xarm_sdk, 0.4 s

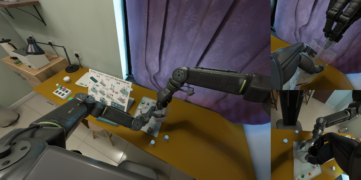R 471 -69 1057, 14 -21 -97, -57 78 -25, 42, tips 13 12 104, 20 67 105, 6 67 106, -8 33 55, -18 33 50. L 470 -74 962, 21 -95 -24, -98 -20 -4, 43, tips 14 -15 105, 17 -71 107, 3 -70 106, -11 -69 102, -23 -70 92. Base. Head 14 49. Camera 131 19 1533, 64 16 -75, 25 -97 0
right.set_servo_cartesian([471.4, -69.0, 1057.1, -165.2, -0.5, -144.3])
right.set_gripper_position(444)
right.move_thumb(12.7, 12.0, 104.5)
right.move_index(19.7, 66.6, 105.4)
right.move_middle(5.6, 66.8, 105.5)
right.move_ring(-8.0, 33.4, 55.4)
right.move_little(-17.8, 32.7, 49.7)
left.set_servo_cartesian([469.7, -74.4, 961.6, -169.9, -75.6, -88.0])
left.set_gripper_position(456)
left.move_thumb(13.5, -14.5, 104.6)
left.move_index(17.2, -71.3, 106.7)
left.move_middle(2.8, -69.6, 105.7)
left.move_ring(-11.0, -69.3, 101.9)
left.move_little(-23.4, -70.1, 91.8)
base.move(0.0, 0.0, 0.0)
head.move(14.4, 48.6)

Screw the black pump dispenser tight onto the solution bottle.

right.set_servo_cartesian([471.0, -68.1, 1057.4, -165.6, -0.7, -89.8])
right.set_gripper_position(440)
right.move_index(19.7, 66.7, 105.4)
right.move_middle(5.7, 66.7, 105.5)
right.move_ring(-8.1, 33.3, 55.4)
right.move_little(-17.6, 32.7, 49.8)
left.set_servo_cartesian([469.6, -74.3, 961.9, -169.9, -75.6, -88.0])
left.set_gripper_position(302)
left.move_thumb(15.1, -46.8, 93.6)
left.move_index(17.4, -63.3, 107.1)
left.move_middle(3.6, -53.3, 102.6)
left.move_ring(-10.6, -65.0, 101.4)
left.move_little(-24.1, -69.5, 91.9)
head.move(14.2, 48.6)
